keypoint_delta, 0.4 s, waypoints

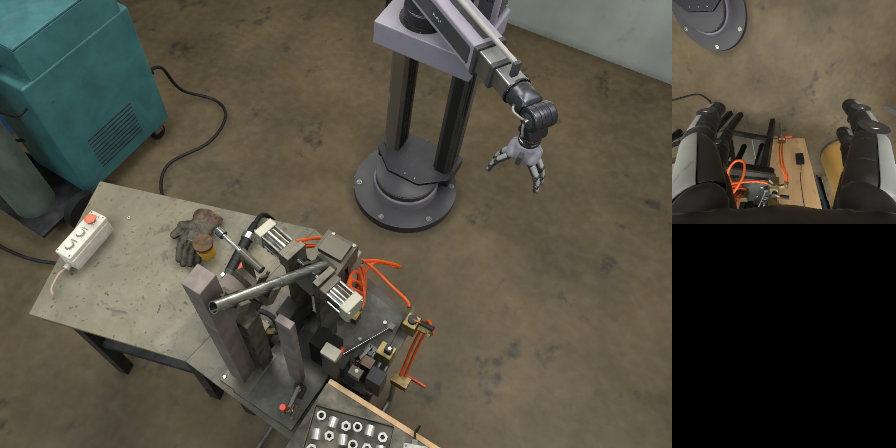R 506 1381 1017, 0 100 0, 84 0 -54, 126, tips 18 -74 147, 18 74 147, -18 74 147, -18 -74 147. Camera 2271, -1 85 52, 100 1 0

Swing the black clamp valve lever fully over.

R491500487506499488480501499t500512500i500489500m500489500r500511500
